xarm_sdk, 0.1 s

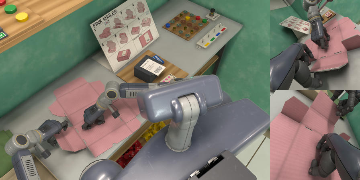R 487 57 -4, 1 0 -100, 18 98 0, 18, tips 15 24 104, 17 71 105, 6 44 73, -10 41 65, -21 39 58. L 493 213 68, 10 -27 -96, -34 89 -29, 26, tips 16 -18 107, 16 -76 108, 6 -44 75, -10 -40 66, -21 -39 59. Base. Camera -184 289 1117, 52 -36 -78, -58 -81 -1
right.set_servo_cartesian([487.5, 56.5, -3.9, 179.9, 0.3, 169.8])
right.set_gripper_position(164)
right.move_thumb(14.6, 23.8, 104.2)
right.move_index(17.1, 71.0, 105.0)
right.move_middle(6.2, 43.5, 73.3)
right.move_ring(-9.8, 40.7, 64.7)
right.move_little(-21.4, 39.3, 58.4)
left.set_servo_cartesian([493.0, 213.0, 68.2, -163.2, 0.0, -159.0])
left.set_gripper_position(233)
left.move_thumb(16.2, -18.3, 106.7)
left.move_index(16.1, -75.8, 107.9)
left.move_middle(6.0, -43.5, 74.8)
left.move_ring(-10.3, -39.9, 65.7)
left.move_little(-21.5, -39.4, 59.5)
base.move(0.0, 0.0, 0.0)

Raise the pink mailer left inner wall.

right.set_servo_cartesian([485.9, 53.8, -19.6, 180.2, -0.3, 170.0])
right.set_gripper_position(217)
right.move_thumb(16.6, 19.7, 106.2)
right.move_index(16.2, 73.8, 107.5)
right.move_middle(6.2, 43.5, 72.6)
right.move_ring(-9.8, 40.7, 64.8)
right.move_little(-21.0, 39.4, 58.0)
left.set_servo_cartesian([494.1, 194.8, 88.8, -160.4, 0.1, -159.1])
left.set_gripper_position(230)
left.move_thumb(16.2, -18.9, 106.1)
left.move_index(16.0, -75.6, 107.9)
left.move_middle(6.0, -42.8, 74.3)
left.move_ring(-10.4, -39.9, 65.8)
left.move_little(-21.2, -39.5, 59.4)
base.move(0.0, -0.1, 0.0)
